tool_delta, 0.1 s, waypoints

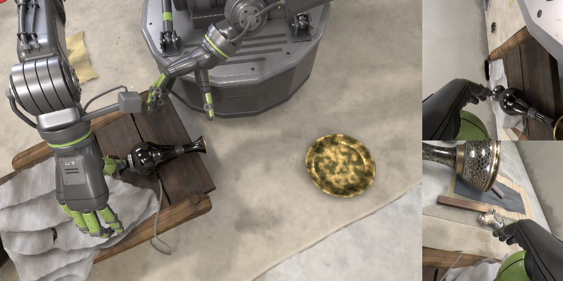R -226 463 90, 0 100 0, 3 0 -100, 96, tips 15 -12 123, 21 106 124, 4 106 125, -13 107 122, -28 104 102. L -122 498 272, -19 66 -73, 97 3 -22, 96, tips 15 12 123, 21 -106 124, 4 -106 125, -13 -107 122, -28 -104 102. Camera 800, -12 92 37, 99 13 0

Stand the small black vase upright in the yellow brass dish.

R500500500 L503473505508495516500
